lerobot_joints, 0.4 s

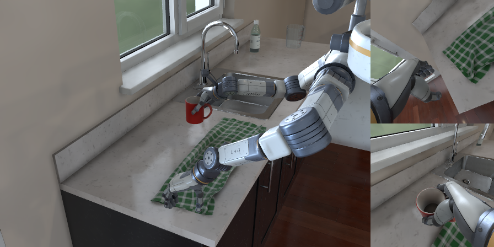R joints 39 15 -45 82 -10 -78 120, 609 -122 1046, 58 27 -76, 42 -91 0, 71, tips 16 5 124, 21 90 126, 4 92 125, -13 87 122, -28 88 110. L joints 27 96 -63 110 53 -22 42, 372 398 1012, -1 1 -100, -100 0 1, 60, tips 15 -9 124, 21 -84 126, 4 -84 125, -13 -85 122, -28 -87 110. Torso joints 747. Camera -48 1151 1749, 43 -77 -48, -88 -47 -2
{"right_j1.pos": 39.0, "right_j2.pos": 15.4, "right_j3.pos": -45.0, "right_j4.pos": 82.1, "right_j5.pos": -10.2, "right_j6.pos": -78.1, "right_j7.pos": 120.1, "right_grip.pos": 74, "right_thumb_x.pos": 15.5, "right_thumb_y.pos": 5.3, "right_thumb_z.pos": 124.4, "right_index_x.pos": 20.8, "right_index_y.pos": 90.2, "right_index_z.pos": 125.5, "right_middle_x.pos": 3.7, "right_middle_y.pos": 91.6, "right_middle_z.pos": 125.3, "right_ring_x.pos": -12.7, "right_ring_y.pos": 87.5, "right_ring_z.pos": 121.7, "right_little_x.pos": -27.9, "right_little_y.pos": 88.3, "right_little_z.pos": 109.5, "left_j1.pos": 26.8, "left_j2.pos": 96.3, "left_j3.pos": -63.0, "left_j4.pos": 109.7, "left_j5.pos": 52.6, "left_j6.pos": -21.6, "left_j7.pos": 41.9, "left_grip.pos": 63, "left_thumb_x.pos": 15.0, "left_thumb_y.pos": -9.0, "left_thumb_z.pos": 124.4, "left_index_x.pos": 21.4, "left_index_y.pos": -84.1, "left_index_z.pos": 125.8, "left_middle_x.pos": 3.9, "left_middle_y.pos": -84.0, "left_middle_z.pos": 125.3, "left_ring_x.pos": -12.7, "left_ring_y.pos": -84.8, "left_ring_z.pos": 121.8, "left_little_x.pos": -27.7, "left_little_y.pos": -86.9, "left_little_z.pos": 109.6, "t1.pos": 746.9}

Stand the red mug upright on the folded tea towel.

{"right_j1.pos": 30.3, "right_j2.pos": 14.9, "right_j3.pos": -50.8, "right_j4.pos": 100.6, "right_j5.pos": -17.4, "right_j6.pos": -92.7, "right_j7.pos": 124.7, "right_grip.pos": 58, "right_thumb_x.pos": 16.5, "right_thumb_y.pos": 41.3, "right_thumb_z.pos": 118.3, "right_index_x.pos": 20.3, "right_index_y.pos": 70.7, "right_index_z.pos": 125.3, "right_middle_x.pos": 3.9, "right_middle_y.pos": 80.5, "right_middle_z.pos": 124.2, "right_ring_x.pos": -12.3, "right_ring_y.pos": 80.9, "right_ring_z.pos": 121.6, "right_little_x.pos": -27.9, "right_little_y.pos": 88.3, "right_little_z.pos": 109.7, "left_j1.pos": 26.8, "left_j2.pos": 96.4, "left_j3.pos": -63.0, "left_j4.pos": 109.8, "left_j5.pos": 52.6, "left_j6.pos": -21.5, "left_j7.pos": 41.9, "left_grip.pos": 63, "left_thumb_x.pos": 15.2, "left_thumb_y.pos": -8.8, "left_thumb_z.pos": 124.3, "left_index_x.pos": 21.4, "left_index_y.pos": -84.3, "left_index_z.pos": 125.8, "left_middle_x.pos": 3.9, "left_middle_y.pos": -84.2, "left_middle_z.pos": 125.4, "left_ring_x.pos": -12.7, "left_ring_y.pos": -84.6, "left_ring_z.pos": 122.0, "left_little_x.pos": -28.2, "left_little_y.pos": -86.1, "left_little_z.pos": 109.3, "t1.pos": 746.5}
